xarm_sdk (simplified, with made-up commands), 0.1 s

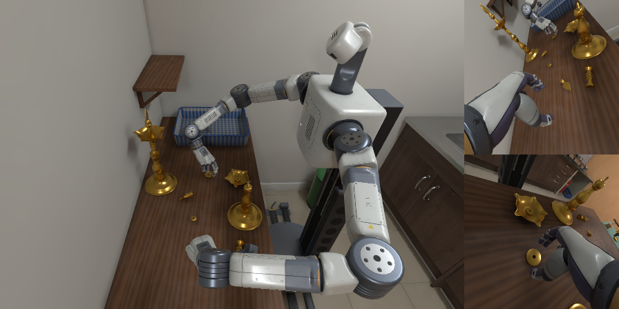R 516 -148 840, 0 0 -100, -71 70 0, 60, tips 15 9 124, 24 84 125, 6 84 125, -10 40 66, -21 39 59. L 503 407 996, 1 -4 -100, -33 94 -4, 62, tips 15 -8 124, 24 -85 125, 6 -85 126, -10 -40 66, -22 -40 59. Base. Camera 476 770 1721, -6 -76 -64, -100 5 4
right.set_servo_cartesian([516.5, -147.8, 840.1, -180.0, 0.2, -134.6])
right.set_gripper_position(528)
right.move_thumb(15.4, 9.4, 124.3)
right.move_index(23.8, 84.0, 125.1)
right.move_middle(6.1, 84.2, 125.2)
right.move_ring(-9.8, 40.0, 65.8)
right.move_little(-21.2, 39.5, 59.2)
left.set_servo_cartesian([503.3, 406.9, 996.3, -177.7, 0.0, -160.5])
left.set_gripper_position(551)
left.move_thumb(14.9, -8.0, 124.1)
left.move_index(23.6, -85.2, 125.4)
left.move_middle(6.5, -85.4, 125.6)
left.move_ring(-9.7, -40.1, 66.1)
left.move_little(-21.5, -39.6, 59.3)
base.move(0.0, 0.0, 0.0)

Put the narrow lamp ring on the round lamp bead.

right.set_servo_cartesian([516.5, -147.8, 837.1, -179.8, 0.3, -134.7])
right.set_gripper_position(532)
right.move_thumb(15.4, 9.5, 124.3)
right.move_index(23.8, 84.2, 125.1)
right.move_middle(6.0, 83.8, 125.2)
right.move_ring(-9.9, 39.9, 65.8)
right.move_little(-20.9, 39.5, 59.3)
left.set_servo_cartesian([503.2, 406.8, 996.3, -177.7, 0.0, -160.5])
left.set_gripper_position(549)
left.move_thumb(14.8, -8.2, 124.1)
left.move_index(23.7, -85.9, 125.4)
left.move_middle(6.5, -85.3, 125.6)
left.move_ring(-9.7, -40.0, 65.8)
left.move_little(-21.2, -39.6, 59.1)
base.move(0.0, 0.1, 0.0)
